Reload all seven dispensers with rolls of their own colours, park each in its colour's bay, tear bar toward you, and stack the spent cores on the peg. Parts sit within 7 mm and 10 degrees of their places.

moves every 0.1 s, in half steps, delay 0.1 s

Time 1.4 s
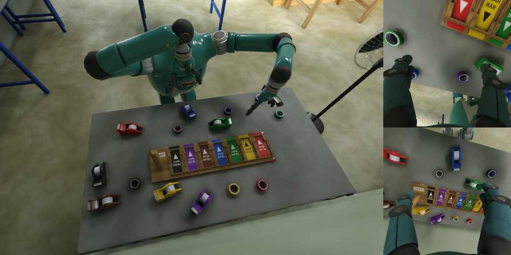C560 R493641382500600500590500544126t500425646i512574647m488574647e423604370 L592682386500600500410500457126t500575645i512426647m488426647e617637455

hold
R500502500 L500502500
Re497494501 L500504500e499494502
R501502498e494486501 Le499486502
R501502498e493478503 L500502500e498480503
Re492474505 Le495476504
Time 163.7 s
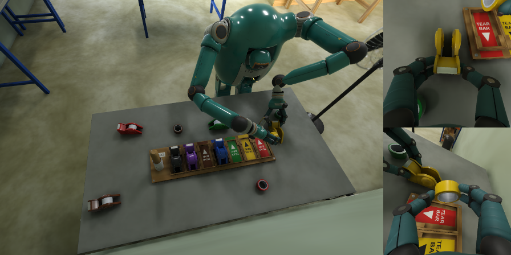C560 R608694354585552504524469408044t500470645i512529646m488532647e511681406 L622710379505573432400500493038t500528645i512472646m488472646e676620415

R563490546548524496500
R544494531533516497500
R521498516517508499500
R507498504
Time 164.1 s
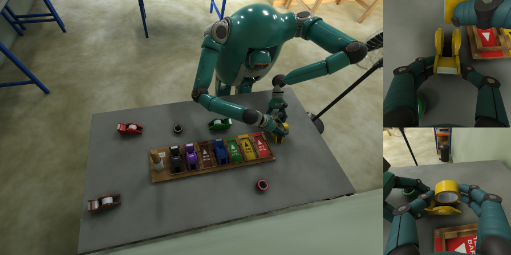C560 R620693363587549506508497400044t500470645i512529646m488532647e514683407 L622710379505573432400500493038t500528645i512472646m488472646e676620415

hold
hold
R503508499499500516500
R504514500498500532500
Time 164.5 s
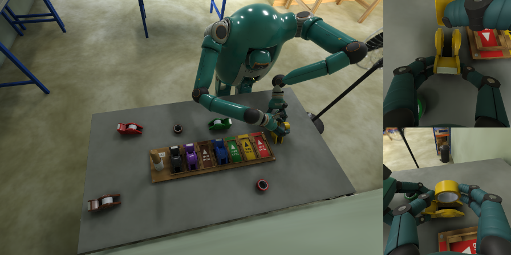C560 R621693364587550506507500400044t500470645i512529646m488532647e515683407 L622710379505573432400500493038t500528645i512472646m488472646e676620415

R504514500498502537500
R503516502497502534500
R502518501498500522500
R503520499
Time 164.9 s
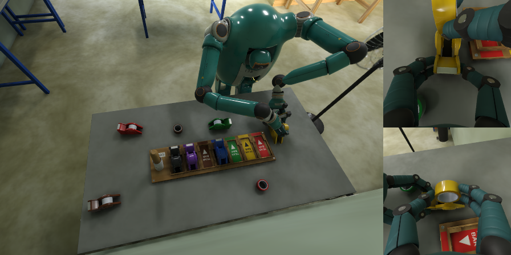C560 R621697364571571504507499400044t500470645i512529646m488532647e519674400 L622710379505573432400500493038t500528645i512472646m488472646e676620415

R509516501
R513510501
R507510500500500493500
R498512499501500487500
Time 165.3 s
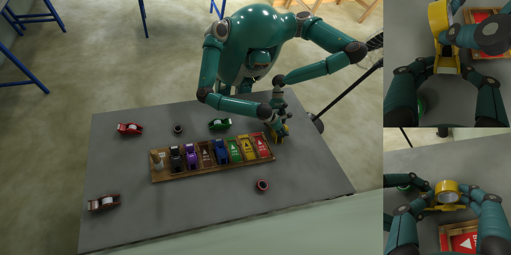C560 R623700364572570505507499400043t500470645i512529646m488532647e520675401 L622710379505573432400500493038t500528645i512472646m488472646e676620415

R492514497501500479500
R489514498501500472500
R487516499502500471500
R488520497503502473500t500513497i500491498m500488498
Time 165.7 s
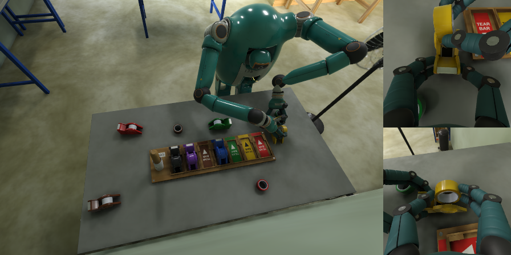C560 R621702364583555506507500400043t500470645i512529646m488532647e516684407 L622710379505573432400500493038t500528645i512472646m488472646e676620415

R492524497501502484500t500504499i500497499m500496499
R496522500500500493500t500499500i500501500m500501500
Rt500498500i500502500m500502500
R500504500t500497500i500503500m500503500
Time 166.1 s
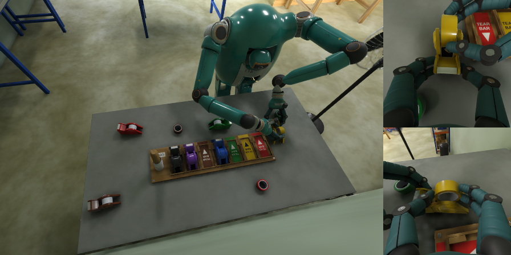C560 R620706364587548506506500400047t500468645i512530646m488533647e515688411 L622710379505573432400500493038t500528645i512472646m488472646e676620415

Ri500503500m500503500
Rt500498500m500502500
Ri500502500m500499500
Rt500498500i500502500m500499500
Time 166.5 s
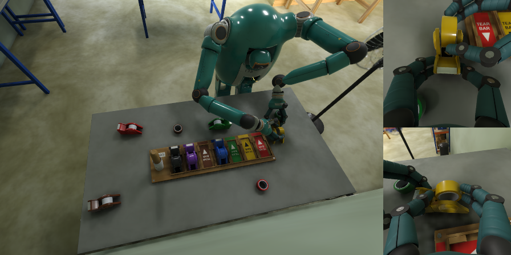C560 R620706364587548506506500400052t500465645i512533646m488536647e515688411 L622710379505573432400500493038t500528645i512472646m488472646e676620415

R501496498
R504486498
R507476497t500506500i500496501m500494500
R503470495t500501500i500500501m500499500
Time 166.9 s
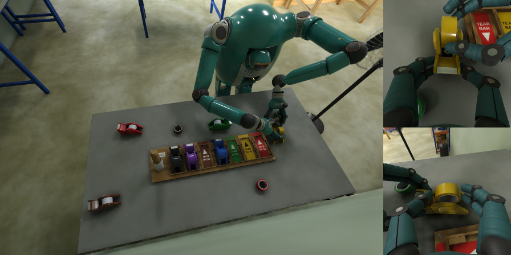C560 R621704364587548505506500400053t500464645i512534646m488535647e515687410 L622710379505573432400500493038t500528645i512472646m488472646e676620415

R502472494t500508499i500494500m500494499
Rt500504500m500495500
R501500498t500504500i500495500
R501510498t500504500i500495500m500496500e497498498
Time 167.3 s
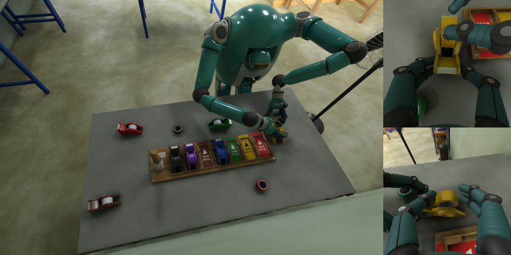C560 R621699363587549505506500400041t500471645i512528646m488529647e516685408 L622710379505573432400500493038t500528645i512472646m488472646e676620415

R500516500i500498500
R498518499t500512497i500491498m500491498
R500518500t500499500i500499500m500499500
R500520500t500503499i500497499m500495499
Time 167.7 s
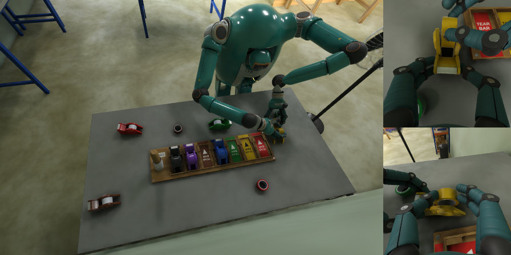C560 R621703363587548505506500400031t500476644i512522646m488527646e515686409 L622710379505573432400500493038t500528645i512472646m488472646e677620415

R500518500i500499500m500496499
R501516498t500502500i500500499m500499500
R501514498t500501500i500502500m500501500
R500508500t500498501i500503501m500501501
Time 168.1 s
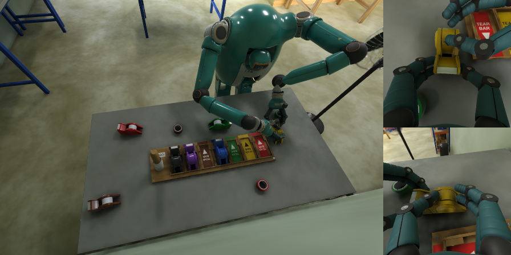C560 R621706363587549506507500400030t500477644i512522645m488526646e516687409 L622710379505573432400500493038t500528645i512472646m488472646e677620415

hold
hold
R494482498t500499500m500499500
R485462497
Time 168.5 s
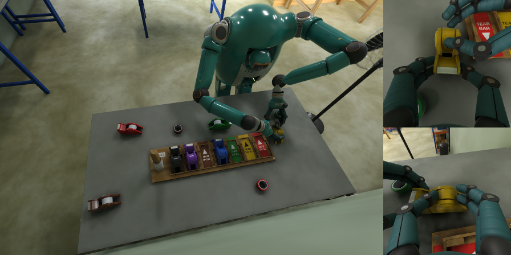C560 R620705363587549506506500400034t500475645i512525646m488527647e515687409 L622710379505573432400500493038t500528645i512472646m488472646e677620415

R478442498t500499500i500501500
R471430500t500498500
R451430506501502506500
R428440515503506509500 L502500501
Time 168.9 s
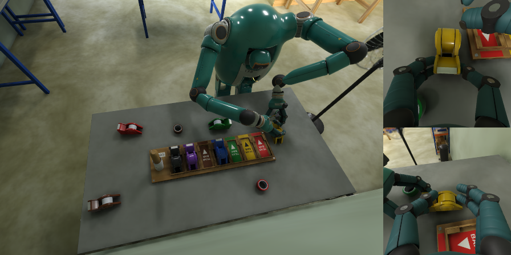C560 R613691363586550505505500400036t500473645i512526646m488526647e508681407 L622710379505573432400500493038t500528645i512472646m488472646e677620415

R407458526505510515500 L498484499
R393476533505514518500 L489464495502494501500
R386482536504516519500 L460456484499478502500
R385484537504514519500 L428464472499462502500e403496477
